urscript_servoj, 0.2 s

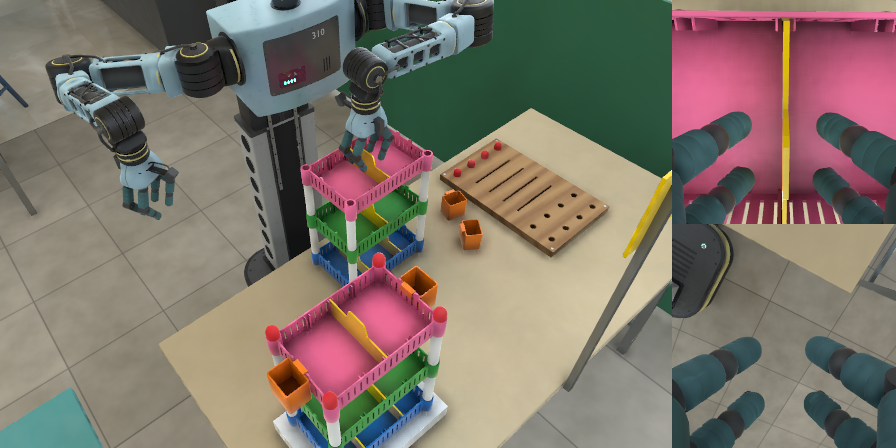R joints 92 125 -78 135 100 -101 67, 234 -448 325, 0 1 -100, 55 -84 0, 23, tips 19 -20 131, 19 20 131, -19 20 131, -19 -20 131. L joints 100 19 -89 108 101 -92 6, 368 -3 325, 0 1 -100, -12 99 1, 35, tips 19 26 131, 19 -26 131, -19 -26 131, -19 26 131. Torso joints 738. Base. Camera 1152 -543 1144, -59 34 -74, 54 84 -5
servoj([1.6084, 2.1862, -1.3543, 2.3609, 1.7369, -1.7575, 1.1773]) # right
rq_move(201) # right
set_thumb([0.019, -0.020, 0.131]) # right
set_index([0.019, 0.020, 0.131]) # right
set_middle([-0.019, 0.020, 0.131]) # right
set_ring([-0.019, -0.020, 0.131]) # right
servoj([1.7493, 0.3382, -1.5452, 1.8866, 1.7580, -1.6055, 0.1064]) # left
rq_move(175) # left
set_thumb([0.019, 0.026, 0.131]) # left
set_index([0.019, -0.026, 0.131]) # left
set_middle([-0.019, -0.026, 0.131]) # left
set_ring([-0.019, 0.026, 0.131]) # left
set_torso([0.738])
set_base([0.000, 0.000, 0.0000])

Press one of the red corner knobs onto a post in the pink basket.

servoj([1.7543, 0.3369, -1.5392, 1.8832, 1.7648, -1.6115, 0.1057]) # left
rq_move(173) # left
